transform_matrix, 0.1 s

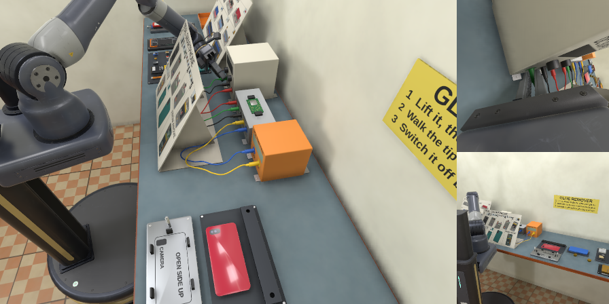R 619 90 46, 28 -81 -51, -17 -57 81, 10. Base. Camera 224 -729 602, 31 60 -74, 89 -46 0
matrix: 0.944 -0.167 0.283 0.619 0.143 -0.567 -0.811 0.090 0.296 0.806 -0.512 0.046; gripper: 0.010
base: 0.000 0.000 0.000

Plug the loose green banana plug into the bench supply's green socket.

matrix: 0.943 -0.171 0.287 0.618 0.145 -0.564 -0.813 0.089 0.301 0.808 -0.507 0.046; gripper: 0.000
